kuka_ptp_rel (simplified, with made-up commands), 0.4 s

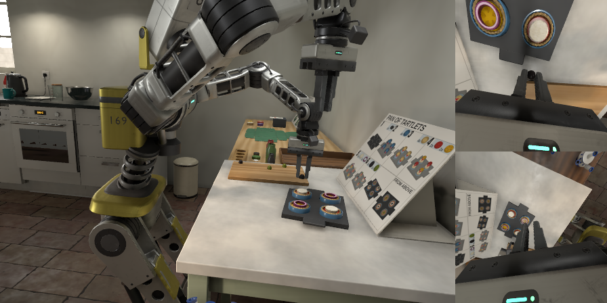R joints 132 42 -104 92 -59 104 -67, 420 -207 312, 0 0 -100, -89 -45 0, 12. L joints 110 20 -122 89 -70 66 135, 475 85 59, 0 0 -100, -97 26 0, 17. Torso joints 377. Base. Camera 219 -833 362, 0 97 -25, 100 1 5

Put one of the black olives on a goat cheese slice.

L: PTP_REL {A1 -1.23, A2 -8.87, A3 2.46, A4 -3.52, A5 1.13, A6 0.45, A7 5.70}
L: GRIP(14.8)
